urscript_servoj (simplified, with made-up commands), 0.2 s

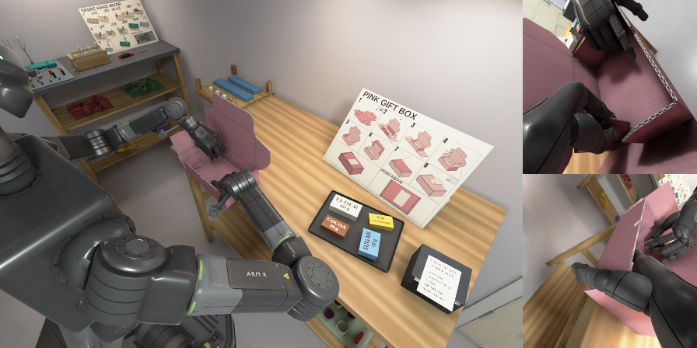R joints 54 43 -71 117 54 -54 -15, 413 -64 827, 29 -4 -95, 18 98 1, 30, tips 84 51 96, 27 143 97, 3 49 118, -13 49 117, -31 49 105. L joints 49 33 -41 93 76 -76 -57, 503 121 859, 23 -1 -97, 2 100 -1, 0, tips 15 -38 123, 20 -51 126, 4 -49 123, -12 -45 120, -27 -87 110. Torso joints 276. Base. Camera 12 -473 1530, 56 41 -72, 58 -81 0
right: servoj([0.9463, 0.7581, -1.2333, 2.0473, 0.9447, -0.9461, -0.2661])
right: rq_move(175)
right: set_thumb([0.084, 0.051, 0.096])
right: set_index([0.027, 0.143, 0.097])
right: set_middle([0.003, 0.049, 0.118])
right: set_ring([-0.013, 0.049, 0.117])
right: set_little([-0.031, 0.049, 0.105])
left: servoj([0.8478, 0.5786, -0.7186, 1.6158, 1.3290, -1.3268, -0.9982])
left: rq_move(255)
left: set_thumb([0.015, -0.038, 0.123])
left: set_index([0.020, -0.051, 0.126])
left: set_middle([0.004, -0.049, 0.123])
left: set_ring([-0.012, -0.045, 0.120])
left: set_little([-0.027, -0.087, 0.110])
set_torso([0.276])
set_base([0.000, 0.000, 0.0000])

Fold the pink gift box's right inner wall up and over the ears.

right: servoj([0.9527, 0.7524, -1.2640, 2.0109, 0.9707, -0.9573, -0.2382])
right: rq_move(215)
right: set_thumb([0.081, 0.054, 0.097])
right: set_middle([0.005, 0.042, 0.115])
right: set_ring([-0.011, 0.041, 0.113])
right: set_little([-0.030, 0.044, 0.103])
left: servoj([0.8397, 0.5724, -0.7280, 1.5948, 1.3248, -1.3243, -1.0096])
left: rq_move(254)
left: set_thumb([0.020, -0.069, 0.108])
left: set_index([0.019, -0.030, 0.116])
left: set_middle([0.005, -0.044, 0.120])
left: set_ring([-0.012, -0.045, 0.119])
left: set_little([-0.027, -0.088, 0.109])
set_torso([0.274])
set_base([0.000, 0.000, 0.0001])
